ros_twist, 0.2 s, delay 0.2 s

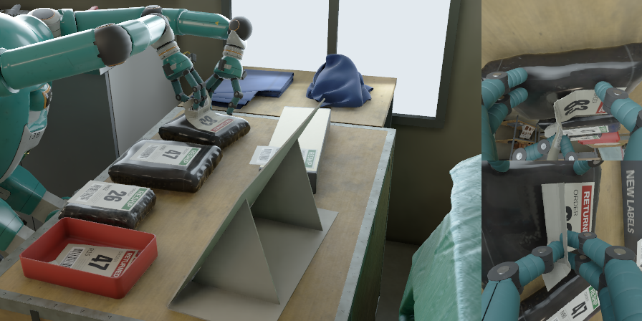R 570 38 103, 45 -24 -86, 76 -40 51, 0, tips 0 -5 144, 12 6 146, -12 2 145. L 623 109 63, -26 -44 -86, 80 -59 6, 71, tips 0 44 145, 12 -43 146, -12 -44 146. Base. Camera 794 -1515 713, -6 89 -45, 100 6 -3

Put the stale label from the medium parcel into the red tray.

right_twist: {linear: {x: 0.055, y: -0.029, z: 0.061}, angular: {x: 0.00, y: 0.00, z: 0.00}}
right_gripper: {position: 0.000}
right_thumb: {thumb_x: 0.000, thumb_y: 0.000, thumb_z: 0.000}
right_index: {index_x: 0.000, index_y: -0.006, index_z: -0.005}
right_middle: {middle_x: 0.000, middle_y: 0.007, middle_z: 0.005}
left_twist: {linear: {x: 0.000, y: 0.000, z: 0.000}, angular: {x: 0.00, y: 0.00, z: 0.00}}
left_gripper: {position: 0.069}
left_thumb: {thumb_x: 0.000, thumb_y: 0.000, thumb_z: 0.000}
left_index: {index_x: 0.000, index_y: 0.000, index_z: 0.000}
left_middle: {middle_x: 0.000, middle_y: 0.000, middle_z: 0.000}
cmd_vel: {linear: {x: 0.000, y: 0.000}, angular: {z: 0.00}}
